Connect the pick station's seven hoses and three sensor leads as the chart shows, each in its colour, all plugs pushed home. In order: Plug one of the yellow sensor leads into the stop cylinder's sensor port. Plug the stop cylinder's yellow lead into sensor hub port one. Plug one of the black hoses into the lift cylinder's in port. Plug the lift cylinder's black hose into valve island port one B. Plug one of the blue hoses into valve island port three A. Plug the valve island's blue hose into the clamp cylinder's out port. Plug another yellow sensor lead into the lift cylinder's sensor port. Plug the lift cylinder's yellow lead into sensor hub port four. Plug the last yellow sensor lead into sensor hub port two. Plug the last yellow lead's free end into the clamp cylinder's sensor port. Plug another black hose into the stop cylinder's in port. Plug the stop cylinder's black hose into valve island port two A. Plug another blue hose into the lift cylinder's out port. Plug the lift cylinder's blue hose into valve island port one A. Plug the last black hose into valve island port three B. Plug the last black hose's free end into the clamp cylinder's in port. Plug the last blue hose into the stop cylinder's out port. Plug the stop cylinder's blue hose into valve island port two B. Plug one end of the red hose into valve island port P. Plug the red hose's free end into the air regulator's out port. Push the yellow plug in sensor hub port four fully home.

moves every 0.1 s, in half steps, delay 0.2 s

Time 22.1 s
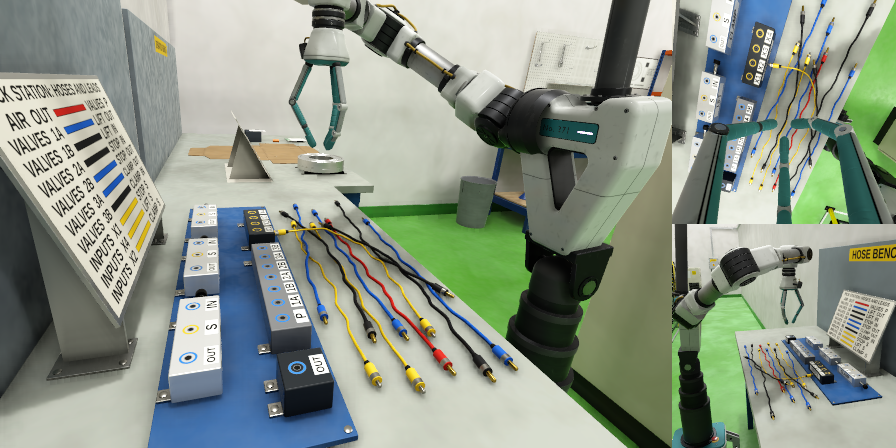C520 R495528438500600500599500511024t500482699i516510700m484510700e531464516

R597554371498554500500e480464397
R597554371498552500500e484462387
R597558373498552500500e487466377
R595566377498552500500e489474371
R588584385498550500500e489486369
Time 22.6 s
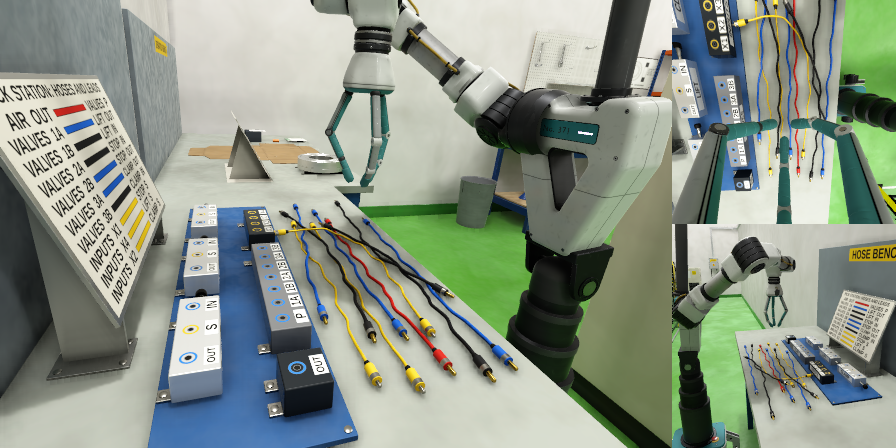C520 R515539409499600501596501471024t500482699i516510700m484510700e526455496

R582600394498546500500e489498367
R575612402498542500500e491510365
R571616410498538500500e493520367
R558614427498530500500e494528384
R545604444498522500500e493532405
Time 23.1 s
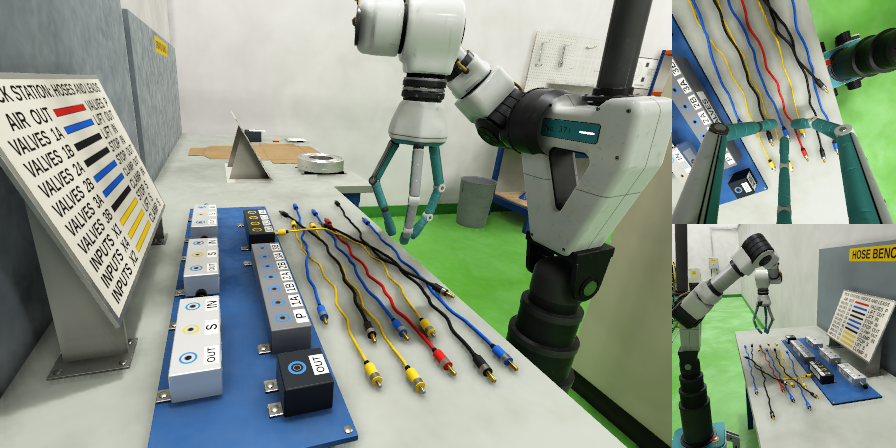C520 R532557386499600501581501441024t500482699i516510700m484510700e524452467

R528586467498514500500e492532433
R515566483
R508540494
R504520498
hold
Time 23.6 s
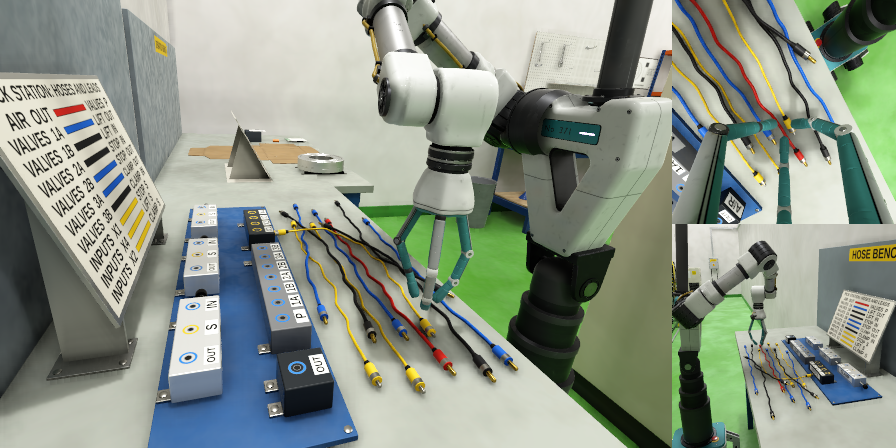C520 R540577375500600501570501429024t500482699i516510700m484510700e523457448

hold
hold
R505498490514500503500
R509500480528500507500
R516502467543500512500
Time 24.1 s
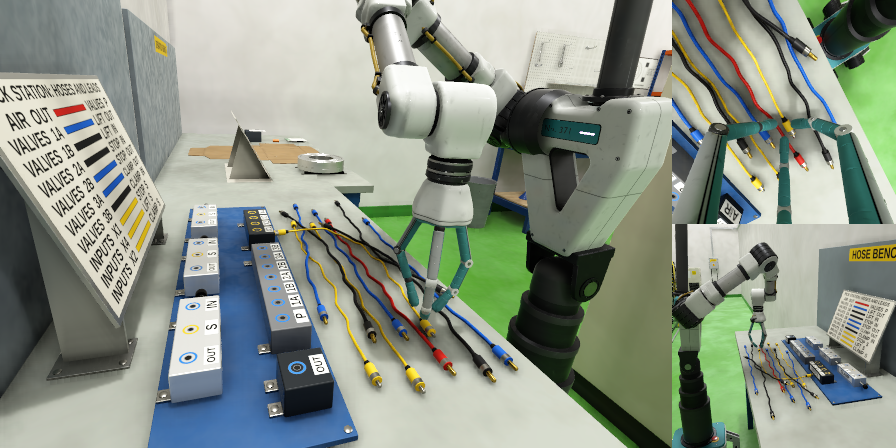C520 R540580375500600501570501429024t500482699i516510700m484510700e523458447

R520504459553500515500
R522504457559502517500e561554339
R520506457561502517500e550584348
R520508463555502515500e541596370
R518510469549500513500e530606393
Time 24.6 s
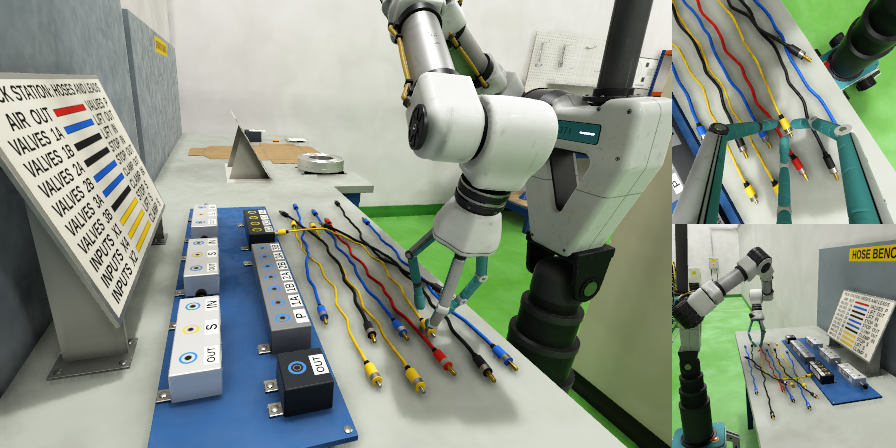C520 R542580371492594532568528433024t500482699i516510700m484510700e531461424

R515512475541500512500e504628422
R511520485
R506526492516500505500e483594477
R502524500e486558491
R502518500e488542497
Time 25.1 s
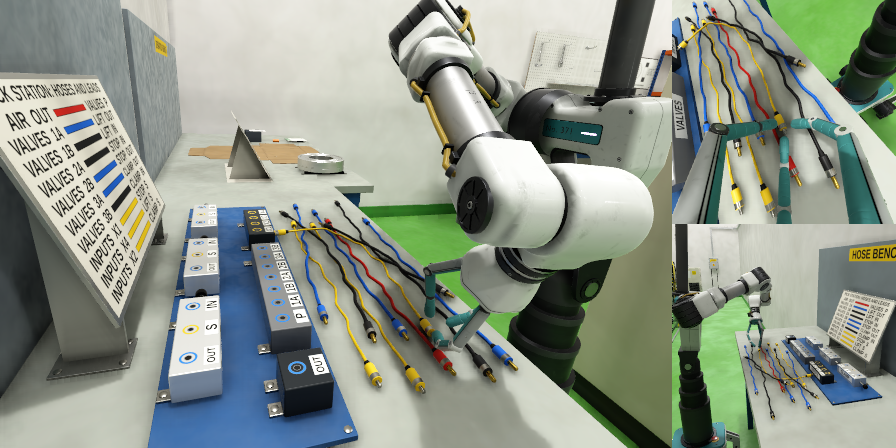C520 R544582367486580559565552445024t500482699i516510700m484510700e535483403

R490512497
R482510497m494504501
R474508497m492506502
R470506496m491508503
R472504495m490510504
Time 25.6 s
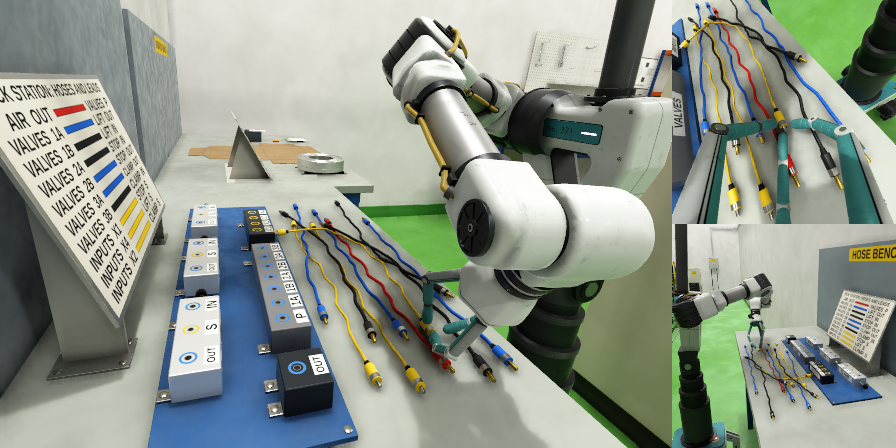C520 R543584366486579560565553445018t500482699i516510700m491503697e533490402

R474500495m490508503
R482492497m488508504
R492482502496500500500m487508504
R500470508488500497500m487508504
R505466516474500495500
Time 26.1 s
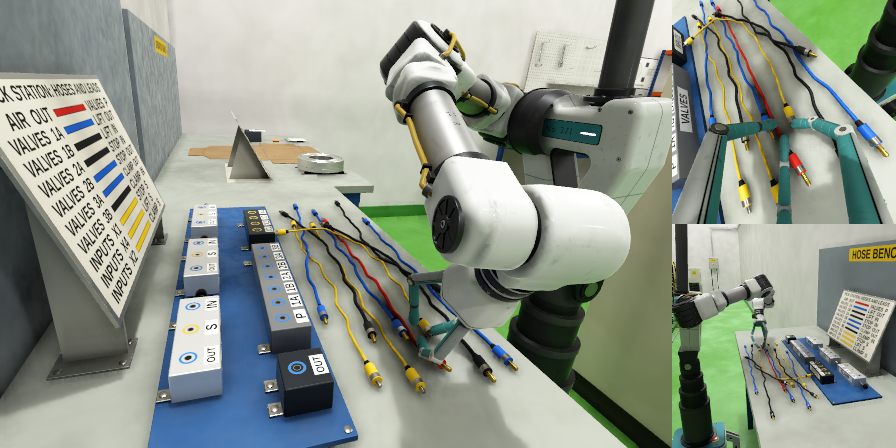C520 R538584365486579560565553446022t500482699i516510700m487508699e533491402

R504470528458500490500m495503501
R506478538447500487500m505496499
R506486544439500485500m508494498
R508490544437500483500
R508492540441500483500
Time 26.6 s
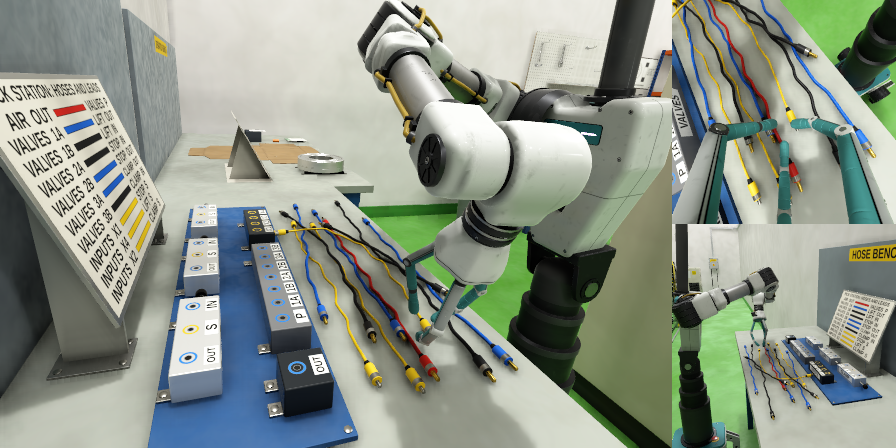C520 R539580368490591540567536436028t500482699i516510700m479513701e524483416

R506494534449500485500
R507496526463500488500
R505498518474500493500
R506498508484500495500
hold
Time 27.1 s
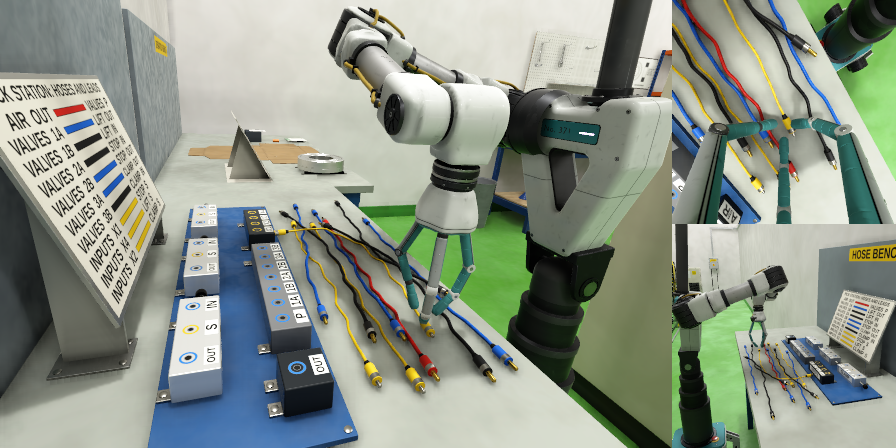C520 R540580373499600505569504428024t500482699i516510700m483510700e511479447

hold
R502500498
hold
hold
hold
R502506498502506500500
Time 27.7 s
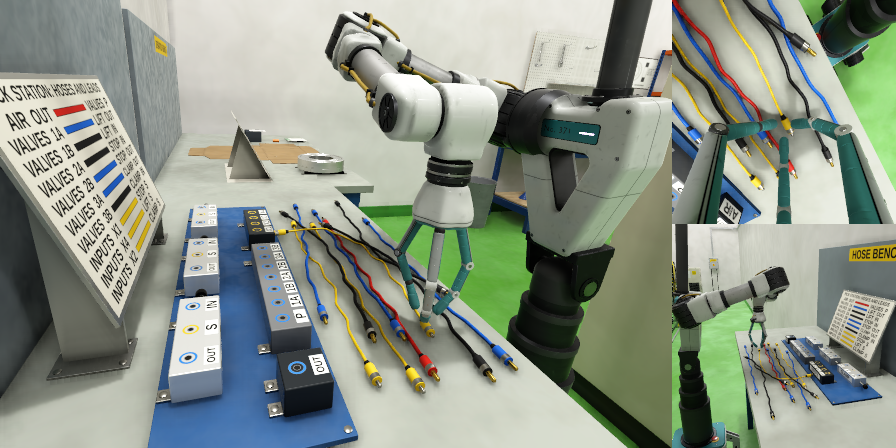C520 R540580374500600500569500428024t500482699i516510700m483510700e510480453

R502514500502510500500
R502524500502510500500
R502528500500508500500
R502528500
R502524498
R502518498
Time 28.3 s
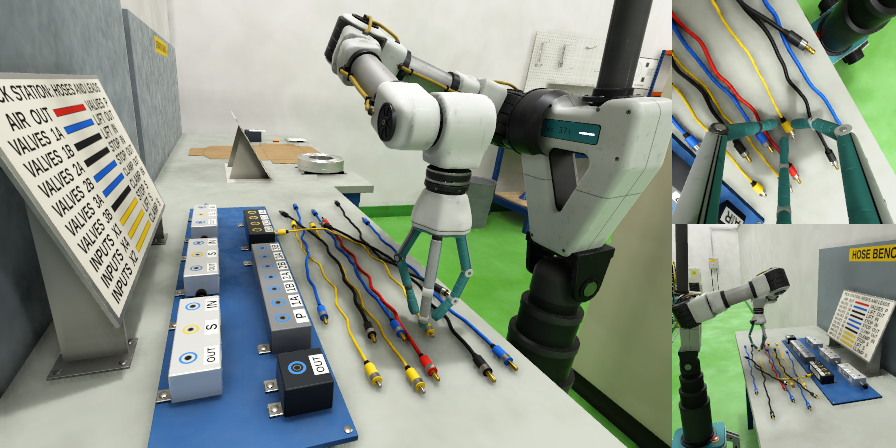C520 R540583374500600500566500425024t500482699i516510700m483510700e510482452

R502514498
hold
hold
Rm501500500
hold
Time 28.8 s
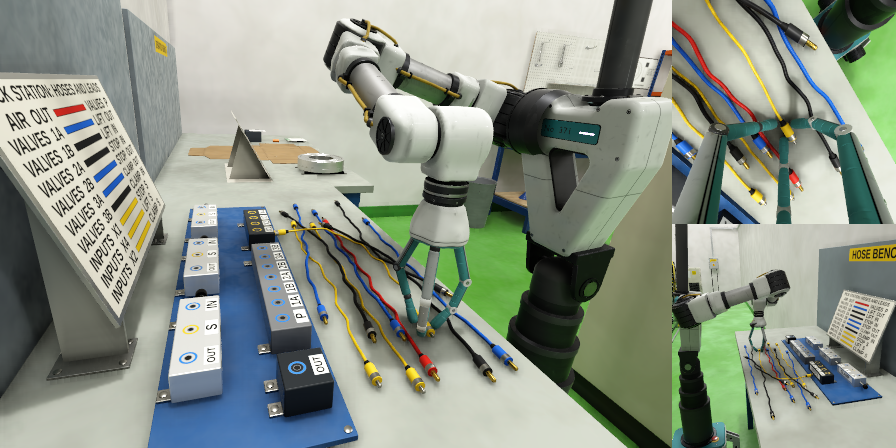C520 R540587374500600500565500424024t500482699i516509700m484509699e509484451

hold
R502502500
Rt500502500i498498500m503499500
R502500500t500504500i496497500m504498500
Rt500504500m504498500
Rt500504500i496498500m504498500
Rt500504500i500501500m500501500
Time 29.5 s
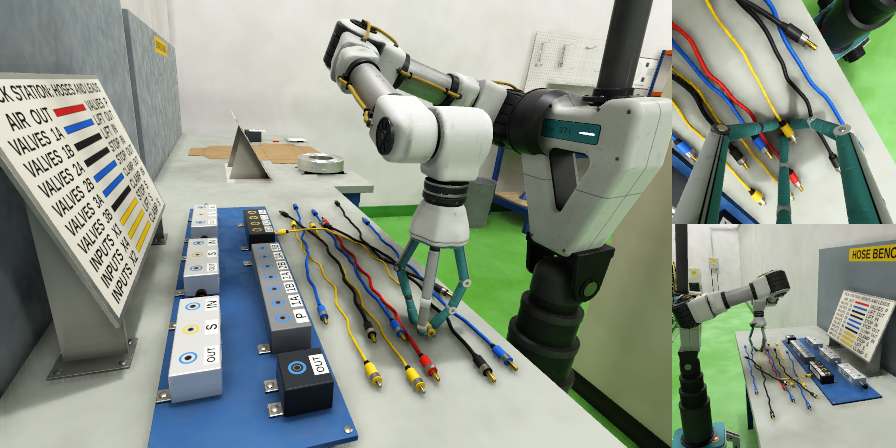C520 R541587374501600500565500424019t500485699i514508699m486508699e509484451

Rt500501500i498499500m501500500
Rt500505498i490494497m509495497
Rt500511495i482489493m517490493
R502500500498500500500t500515494i478487490m521489491
R500500504484500497500t500513495i477486490m516495494
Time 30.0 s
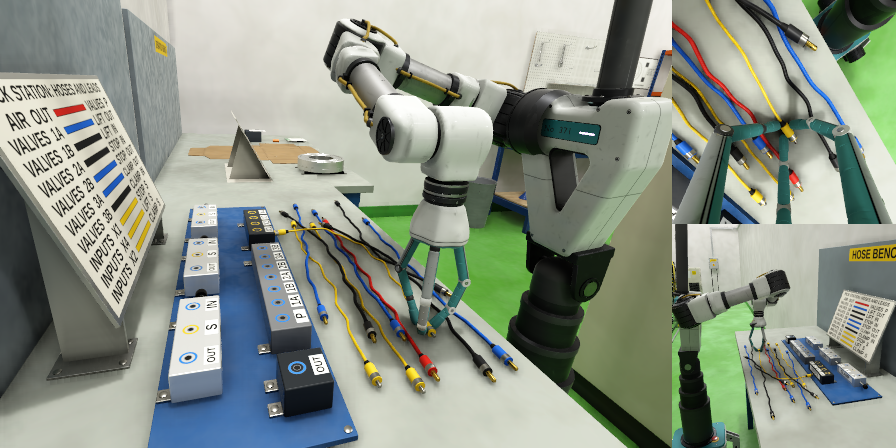C520 R541587374501600500565500424013t500488699i513508700m489505699e509484451

R500500508470500494500i480486491m513501497
R499498512456500492500i481485491m513502497
R499500514450502491500i481484491m514502496
R499500512448502491500t500510497i481483491m515502496
R501500512448500491500
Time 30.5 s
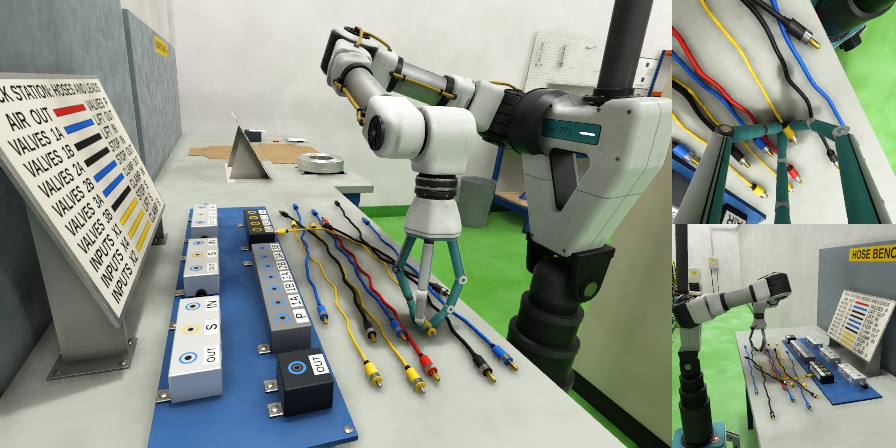C520 R540587374503599484565486425008t500492697i512509699m493501697e507486461

R501500512449500489500i481482491m515503496
R501502512449500489500
R499502510449500489500i479482490m515503496e521576633
R499504510448500491500
R502504508450500491500
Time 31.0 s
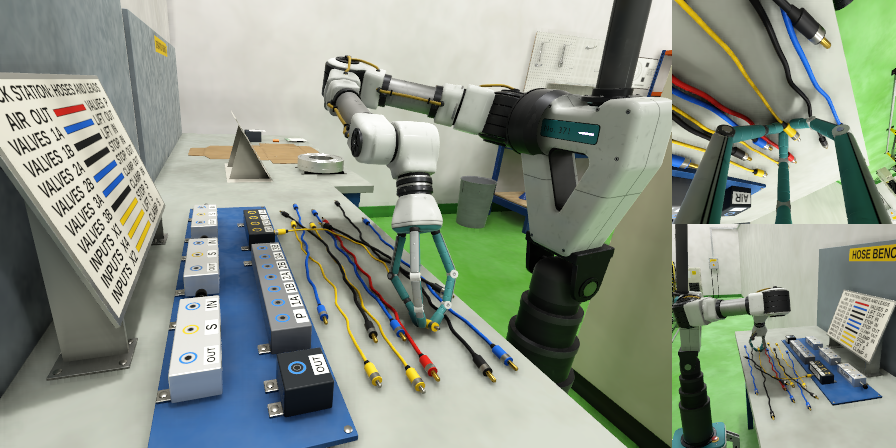C520 R540586375509586450562456435007t500493697i515507700m494503697e506497488

R502504508452500491500t501508497i476485488m513502496
R502496506464500492500t500511496i473488489m514491493
R502484502480500497500
R502464496502500500500
R504448492520500505500
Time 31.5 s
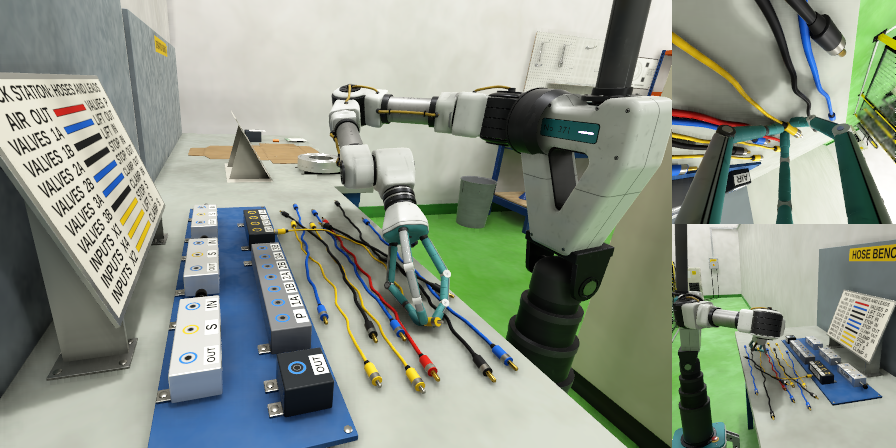C520 R540586375514566426559435453007t500494697i516507701m495503697e512512510

R505438488532500506500
R505440490534500508500e483412437
R504456492526500505500
hold
hold
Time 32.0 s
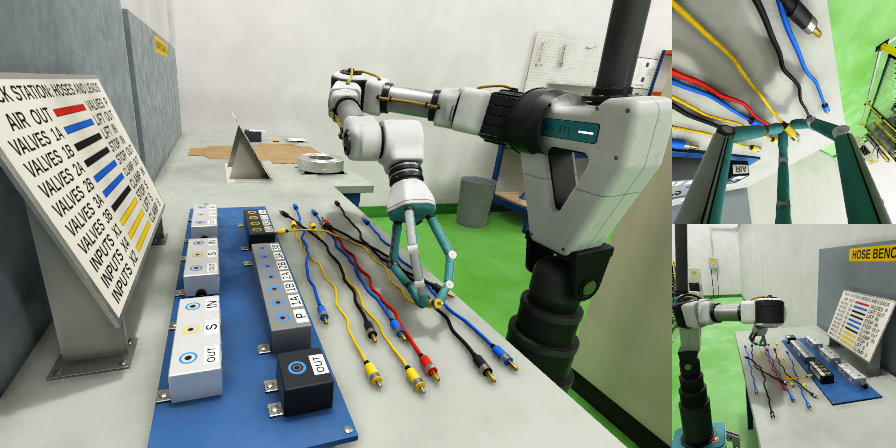C520 R540576374512576436561444444006t500493697i514509701m495502697e511503505

R502496500502500500500
hold
hold
R488474493508494502500
R471448484518488505500
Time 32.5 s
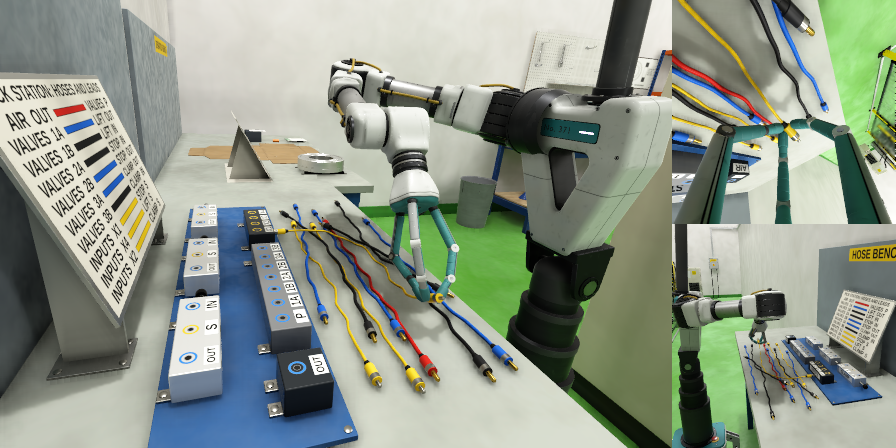C520 R540575374511579440562447442006t500493697i514509701m495502697e510498501

R445412473532478510500i476484489
R430394462543470512500
R418398456553462519500
R414420451559456523500
R414446451561454527500
